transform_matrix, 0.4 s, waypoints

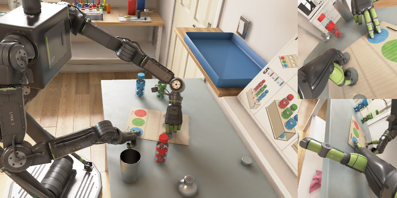R 423 -114 738, 30 -6 -95, 23 97 1, 96, tips 123 4 33, 29 152 85, 6 160 93, -10 38 59, -27 36 54. L 576 44 756, 0 -1 -100, -5 100 -1, 18, tips 17 -24 106, 17 -70 107, 6 -43 74, -10 -40 66, -21 -39 60. Base. Camera 580 -934 1610, -9 82 -57, 98 17 9
right matrix: -0.926 0.234 0.298 0.423 0.227 0.972 -0.058 -0.114 -0.303 0.014 -0.953 0.738; gripper: 0.096; thumb: 0.123 0.004 0.033; index: 0.029 0.152 0.085; middle: 0.006 0.160 0.093; ring: -0.010 0.038 0.059; little: -0.027 0.036 0.054
left matrix: -0.999 -0.053 0.001 0.576 -0.053 0.999 -0.009 0.044 -0.001 -0.009 -1.000 0.756; gripper: 0.018; thumb: 0.017 -0.024 0.106; index: 0.017 -0.070 0.107; middle: 0.006 -0.043 0.074; ring: -0.010 -0.040 0.066; little: -0.021 -0.039 0.060
base: 0.000 0.000 0.000

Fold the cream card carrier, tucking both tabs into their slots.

right matrix: -0.937 0.227 0.265 0.418 0.192 0.970 -0.151 -0.119 -0.291 -0.090 -0.952 0.722; thumb: 0.122 0.004 0.033; index: 0.031 0.142 0.099; middle: 0.005 0.149 0.107
left matrix: -0.999 -0.053 0.001 0.577 -0.053 0.999 -0.006 0.045 0.000 -0.006 -1.000 0.753; gripper: 0.011; thumb: 0.018 -0.029 0.106; index: 0.017 -0.066 0.108; middle: 0.006 -0.043 0.075; ring: -0.010 -0.040 0.067
